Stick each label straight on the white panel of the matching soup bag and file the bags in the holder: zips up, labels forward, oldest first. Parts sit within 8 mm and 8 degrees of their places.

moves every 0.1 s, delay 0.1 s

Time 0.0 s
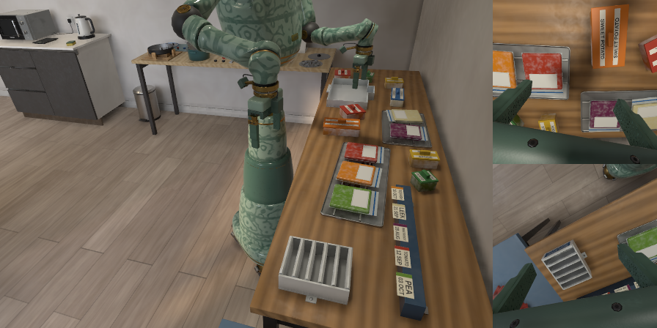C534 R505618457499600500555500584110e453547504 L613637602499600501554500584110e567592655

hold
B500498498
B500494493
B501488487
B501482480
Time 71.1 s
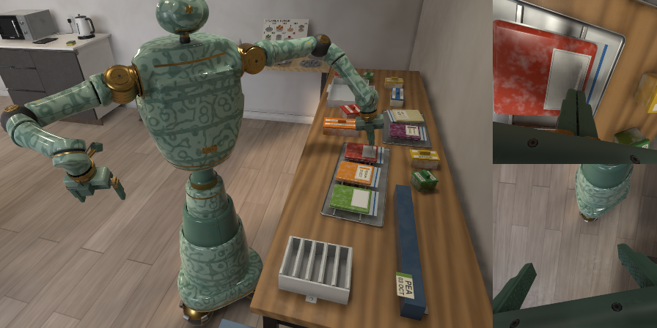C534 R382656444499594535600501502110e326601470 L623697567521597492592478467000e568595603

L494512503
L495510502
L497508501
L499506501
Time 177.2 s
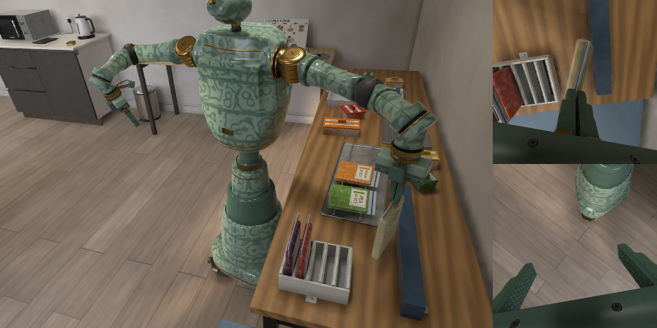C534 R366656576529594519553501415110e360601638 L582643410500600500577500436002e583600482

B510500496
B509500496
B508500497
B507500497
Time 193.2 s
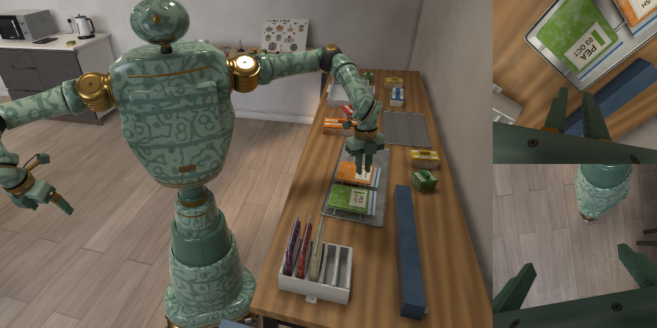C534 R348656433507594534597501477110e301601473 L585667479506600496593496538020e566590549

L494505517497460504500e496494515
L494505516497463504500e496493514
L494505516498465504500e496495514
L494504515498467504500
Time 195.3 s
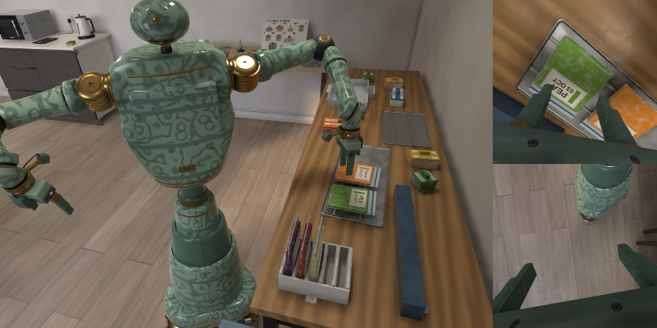C534 R348656433507594534597501477110e301601473 L576680494500600492494508600088e563586558

L497530502500500500518
L497523501
L498514501
L500506501
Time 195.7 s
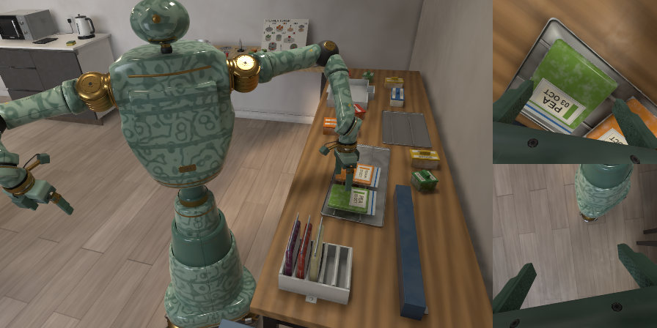C534 R348656433507594534597501477110e301601473 L575691495500600493494507600106e565589554

L500502500
hold
hold
L496505502
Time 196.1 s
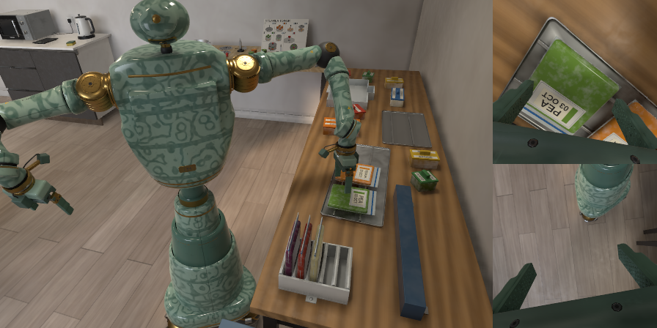C534 R348656433507594534597501477110e301601473 L575691495500600492494508600106e565590553

L492512504
L488520506
L486525508
L489522505
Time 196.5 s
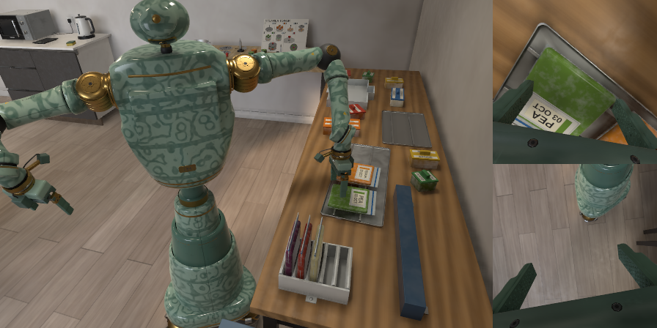C534 R348656433507594534597501477110e301601473 L570699497500600493494507600106e566592551

L494516503
L497511501
L499507501
L500503500
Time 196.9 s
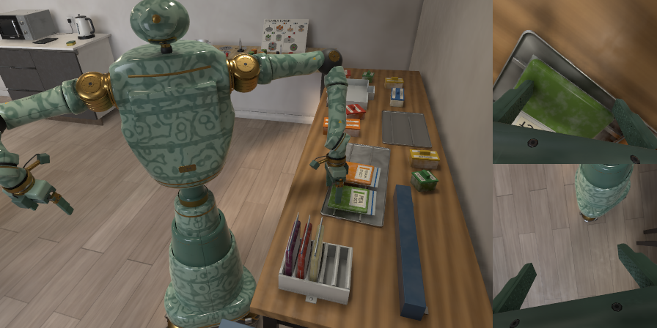C534 R348656433507594534597501477110e301601473 L568705498500600492494508599106e567594548

hold
hold
L501502500501501500500
L503503498501506500500
L505503495501511500500
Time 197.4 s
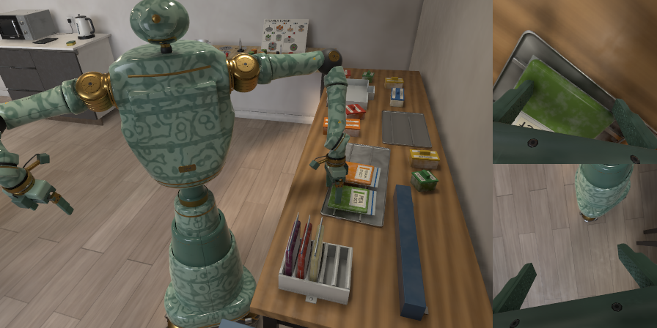C534 R348656433507594534597501477110e301601473 L568705497500600491495509600106e567594548

L507503496502515499500
L508503498502518499500
L507504501502519500500
L507504502502519499500
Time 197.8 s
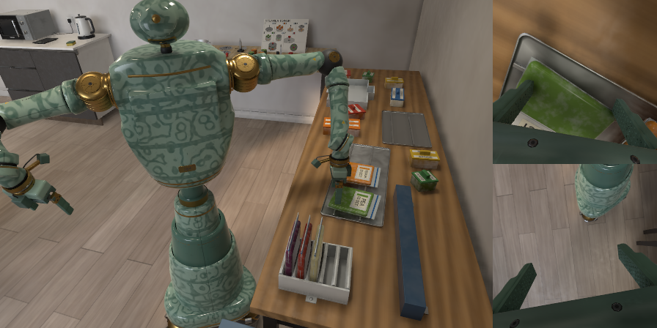C534 R348656433507594534597501477110e301601473 L572705496498600492521509597107e567595547

L508504503501519499500
L509504503502520499500
L510504503502519499500
L510505504502519499500
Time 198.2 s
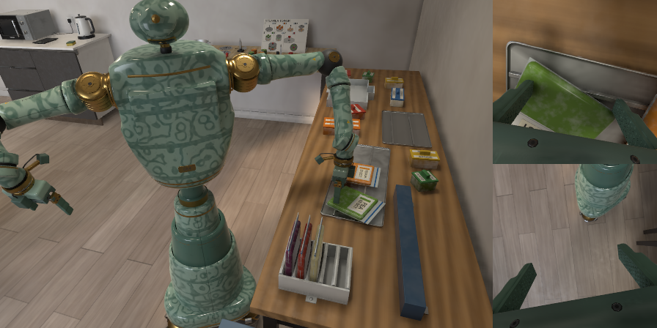C534 R348656433507594534597501477110e301601473 L574705497496600492545509589107e567595547

L510505504502519498500
L510504504502519498500
L511505504502519498500
L511505503503519498500
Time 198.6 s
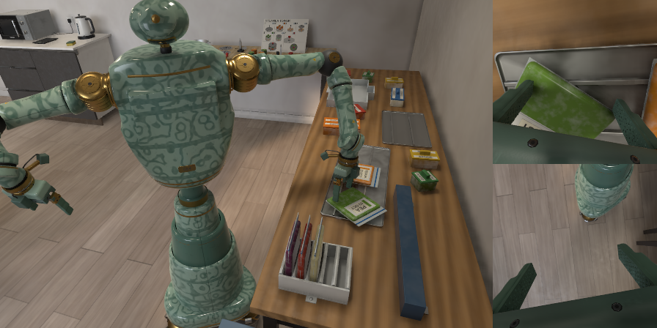C534 R348656433507594534597501477110e301601473 L578705498494599492568510573107e567595546

L511505504503519498500
L512505504502519497500
L512505504502519497500
L512505503502519497500
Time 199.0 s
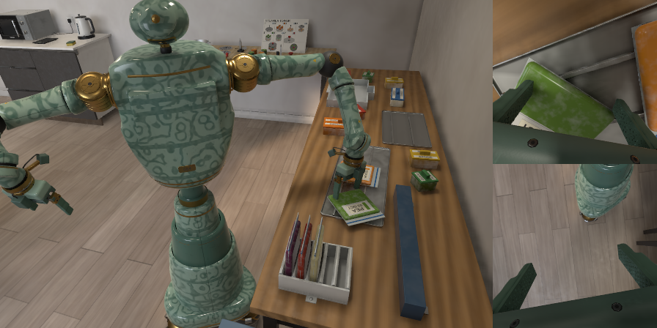C534 R348656433507594534597501477110e301601473 L582705498492600494585510551107e567596545

L511505502502519497500
L511505500501519497500
L512505499501519497500
L512505499501519497500
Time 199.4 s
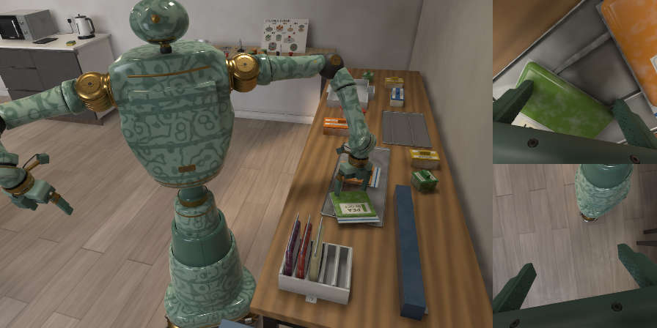C534 R348656433507594534597501477110e301601473 L585705498490599497596510526107e568597543

L511505500501517497500
L510505500501515497500
L507505500500509497500
hold
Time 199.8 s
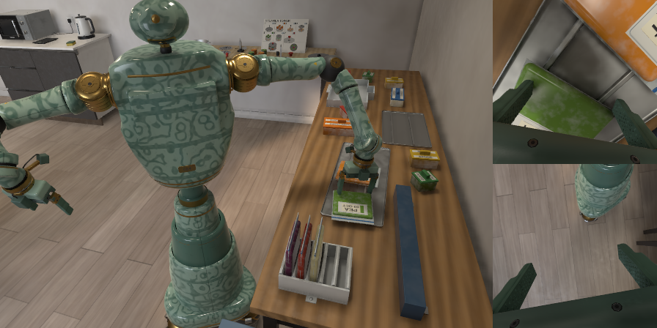C534 R348656433507594534597501477110e301601473 L589705497490599499599510503107e568599541

hold
L503499502501502496500
L503492501
L501480495500501496500
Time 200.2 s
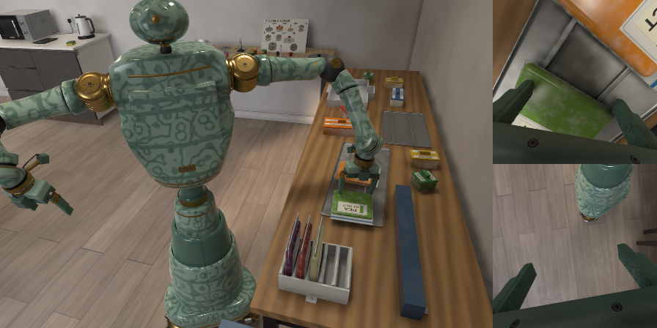C534 R348656433507594534597501477110e301601473 L589704498492600500600508502106e568598542

L497470490500501497500
L494467486
L493470483
L494478485
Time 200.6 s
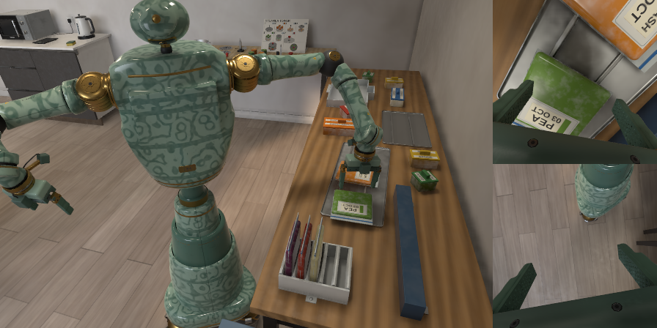C534 R348656433507594534597501477110e301601473 L588690492495600501600505501106e567594546

L496487490500500500500
L498493495
hold
hold
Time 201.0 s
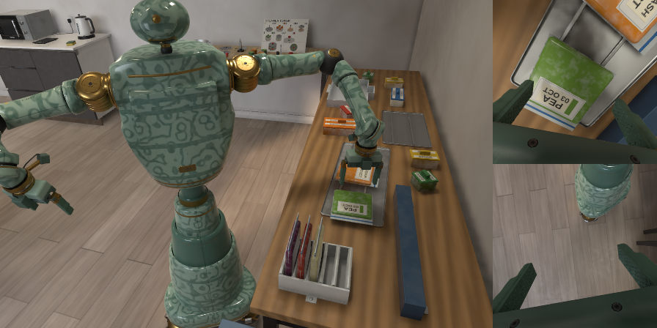C534 R348656433507594534597501477110e301601473 L587687489495600501600505501106e567593546

hold
hold
hold
L499501500
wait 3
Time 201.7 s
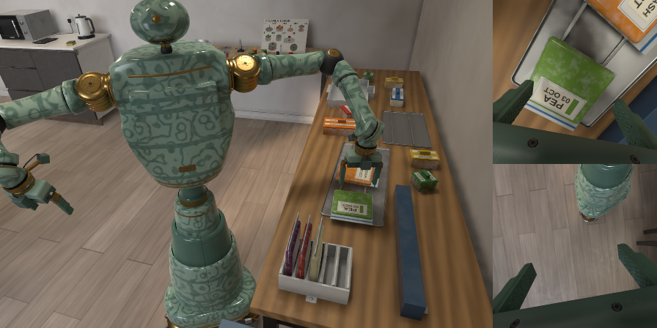C534 R348656433507594534597501477110e301601473 L586687489495600501600505501106e567594546

B498501495
B494503482
B488505465
L500499502 B483508450
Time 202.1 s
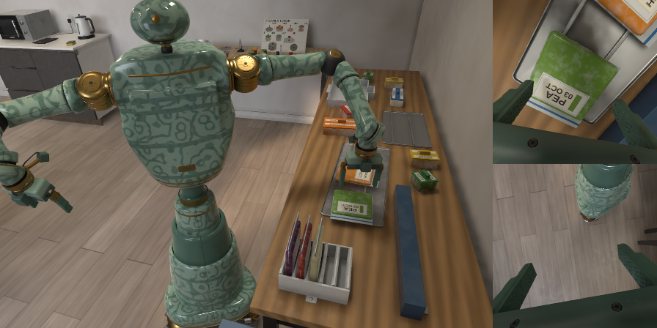C534 R342656443510594533595501470110e299601483 L584687481495600501600505494106e569594541

B481510442
B481510441
B483508448
B487506462
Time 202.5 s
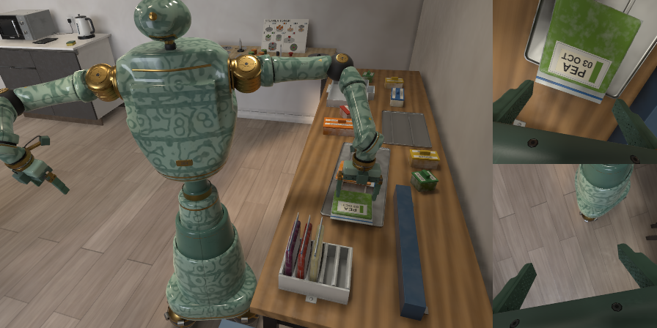C534 R333656465515594531590501456110e296601514 L578687466495600502598505479106e572593526

B493503479
hold
hold
hold
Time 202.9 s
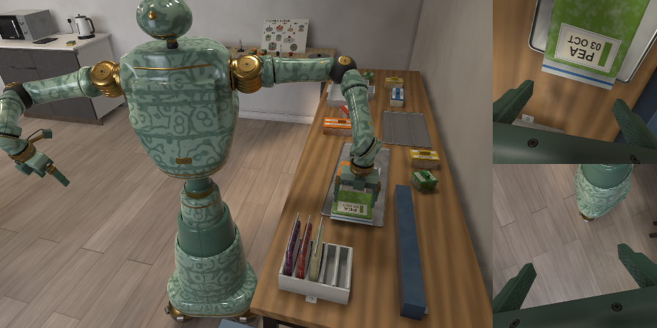C534 R331656471516594531588501453110e296601521 L576687462496600502597505475106e572593522

hold
hold
hold
hold
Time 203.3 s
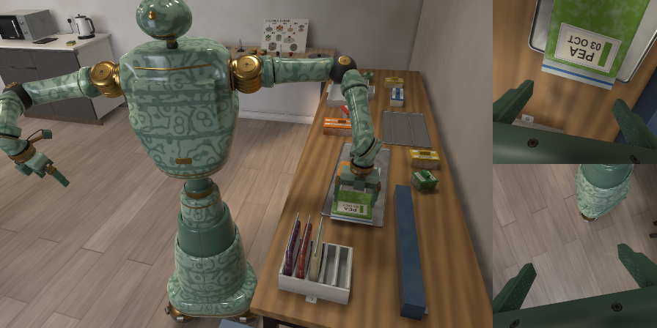C534 R331656471516594531588501453110e296601521 L576687463496600502597505475106e572593523

hold
L499501502502502500500
L497505504505508501500
L494509505510515502500
